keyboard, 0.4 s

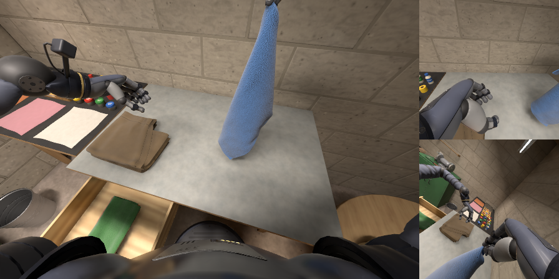R 117 44 362, -30 95 9, -91 -31 27, 0, tips 13 42 124, 21 50 126, 2 48 126, -13 47 122, -27 49 110. L -211 282 361, 64 77 -2, -3 1 -100, 38, tips 15 -21 124, 21 -73 125, 4 -73 125, -13 -74 122, -27 -76 109. Base. Head 0 53. Camera 1367, 0 80 61, 100 0 0

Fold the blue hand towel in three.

R> d2 r1 s6 q8 L> a2 r10 w5 q1 l4 x1
